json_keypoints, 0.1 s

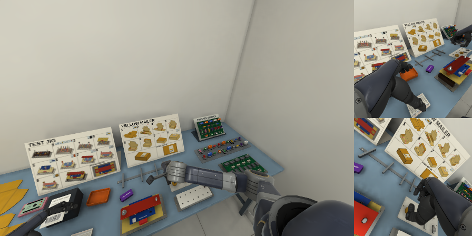R 488 -109 106, 2 0 -100, 100 1 2, 14, tips 17 27 106, 17 68 107, 6 44 74, -10 40 66, -21 39 59. L 412 303 147, 0 -56 -83, -94 29 -19, 96, tips 15 12 123, 21 -106 124, 4 -106 125, -13 -107 122, -28 -104 102. Base. Camera 117 -30 714, 80 -30 -53, -35 -94 0
{"right": {"points": [485.3, -109.3, 225.9, 470.8, -109.0, 105.5, 504.9, -108.6, 106.3], "thumb": [17.2, 26.7, 106.5], "index": [17.2, 67.7, 107.5], "middle": [6.2, 43.8, 73.8], "ring": [-9.8, 40.1, 65.7], "little": [-21.2, 39.0, 59.3]}, "left": {"points": [412.4, 370.8, 245.9, 357.4, 319.8, 135.8, 466.4, 286.7, 157.7], "thumb": [15.1, 12.0, 123.1], "index": [21.1, -105.7, 124.2], "middle": [4.0, -106.2, 125.3], "ring": [-12.5, -106.9, 121.5], "little": [-28.1, -104.4, 102.2]}, "base": [0.0, 0.0, 0.000]}

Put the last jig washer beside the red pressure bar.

{"right": {"points": [488.8, -160.6, 224.0, 474.6, -160.5, 103.6, 508.3, -160.2, 104.4], "thumb": [17.3, 26.8, 106.5], "index": [17.2, 66.1, 107.0], "middle": [6.1, 43.8, 74.0], "ring": [-9.9, 40.0, 65.8], "little": [-21.0, 39.0, 59.3]}, "left": {"points": [412.4, 370.5, 246.5, 357.3, 319.6, 136.3, 466.3, 286.5, 158.2]}, "base": [0.1, -0.2, 0.000]}
